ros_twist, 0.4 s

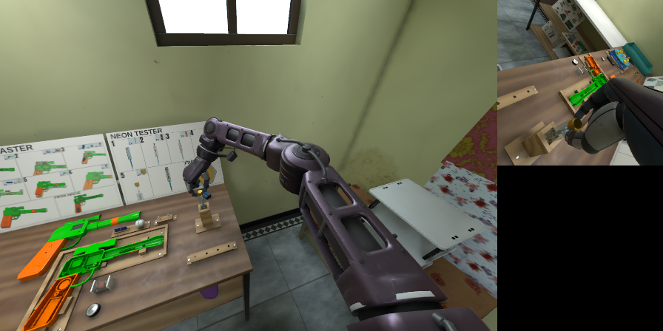R 526 76 176, 0 -1 -100, -49 87 -1, 9, tips 12 24 104, 13 55 106, 5 36 62, -8 34 56, -18 33 50. Base. Camera 137 -15 560, 79 -13 -61, -16 -99 0

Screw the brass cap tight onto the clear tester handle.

twist: {linear: {x: 0.001, y: -0.004, z: 0.000}, angular: {x: -0.01, y: -0.03, z: -1.18}}
gripper: {position: 0.000}
thumb: {thumb_x: 0.002, thumb_y: 0.008, thumb_z: -0.002}
index: {index_x: 0.003, index_y: -0.013, index_z: -0.004}
middle: {middle_x: 0.000, middle_y: 0.000, middle_z: 0.000}
ring: {ring_x: 0.000, ring_y: 0.000, ring_z: 0.000}
little: {little_x: 0.000, little_y: 0.000, little_z: 0.000}
cmd_vel: {linear: {x: 0.000, y: 0.000}, angular: {z: 0.000}}
